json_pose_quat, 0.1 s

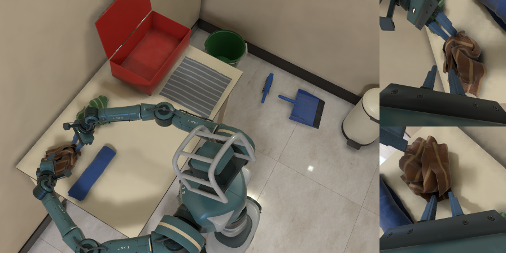R 666 48 28, 25 42 -87, 87 -50 1, 29. L 684 169 86, 48 -69 -54, -30 45 -84, 29. Base. Camera -71 557 1758, 18 -44 -88, -87 -50 7
{"right": {"position": [0.666, 0.048, 0.028], "rotation": [0.123, -0.837, -0.486, -0.218], "gripper": 0.029}, "left": {"position": [0.684, 0.169, 0.086], "rotation": [0.146, -0.260, 0.838, -0.458], "gripper": 0.029}, "base": [0.000, 0.000, 0.000]}

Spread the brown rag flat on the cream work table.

{"right": {"position": [0.669, 0.054, 0.022], "rotation": [0.123, -0.837, -0.486, -0.219]}, "left": {"position": [0.681, 0.173, 0.092]}}
